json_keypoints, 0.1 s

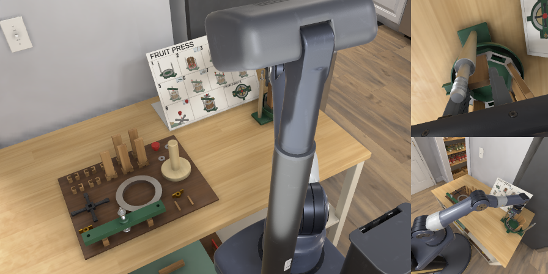R 636 -346 147, 1 -2 -100, 100 -2 1, 29. Base. Camera -340 419 1041, 65 -32 -68, -48 -88 -4
{"arm": {"points": [635.2, -343.3, 267.2, 611.3, -345.4, 147.1, 660.3, -346.2, 147.4]}, "base": [0.0, 0.0, 0.000]}

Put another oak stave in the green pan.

{"arm": {"points": [634.2, -343.1, 267.2, 604.3, -345.0, 146.8, 667.2, -346.0, 147.7]}}
